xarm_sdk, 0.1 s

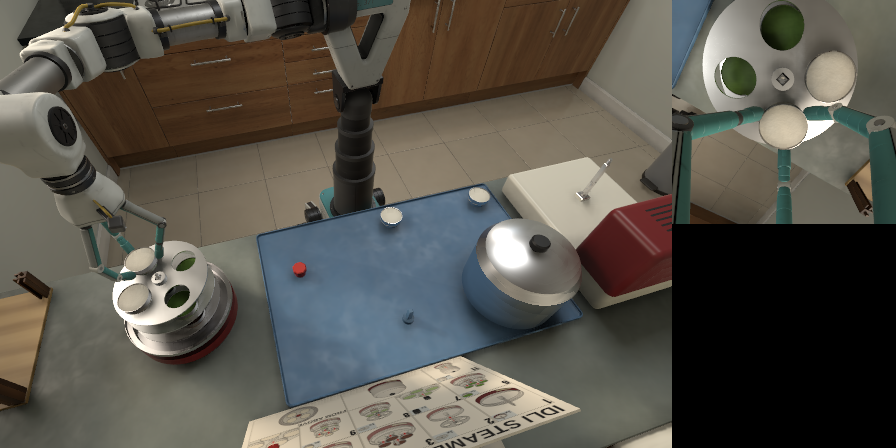R 457 -637 177, 0 0 -100, -2 -100 0, 48, tips 0 -31 199, 26 15 199, -26 15 199. Base. Camera 922 -424 734, -58 21 -79, 36 93 -1
arm.set_servo_cartesian([457.1, -637.5, 177.1, -179.9, 0.1, -1.4])
arm.set_gripper_position(235)
arm.move_thumb(0.0, -31.4, 198.9)
arm.move_index(26.2, 15.2, 199.4)
arm.move_middle(-25.9, 15.3, 199.3)
base.move(0.0, 0.0, 0.0)

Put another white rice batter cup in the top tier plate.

arm.set_servo_cartesian([457.3, -636.8, 169.4, -180.0, 0.1, -1.4])
arm.set_gripper_position(162)
arm.move_thumb(0.0, -23.0, 197.5)
arm.move_index(16.1, 9.2, 197.0)
arm.move_middle(-16.0, 10.0, 196.5)
base.move(0.0, 0.1, 0.0)
